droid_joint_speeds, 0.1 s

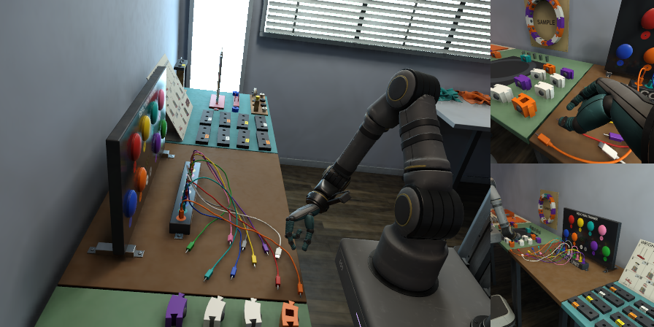R joints 87 38 18 129 47 57 -105, 261 -128 105, -2 68 -73, 99 11 7, 8, tips 13 25 105, 13 54 105, 5 37 62. Torso joints 588. Base. Camera 477 619 734, -6 -88 -48, -99 1 12

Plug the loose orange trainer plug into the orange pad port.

[-0.03, 0.45, -0.10, -0.16, 0.10, -0.23, 0.02, 0.90, 0.000, 0.000, 0.000, 0.000, 0.000, 0.000, 0.000, 0.000, 0.000, 0.001, 0.000, 0.000, 0.00]
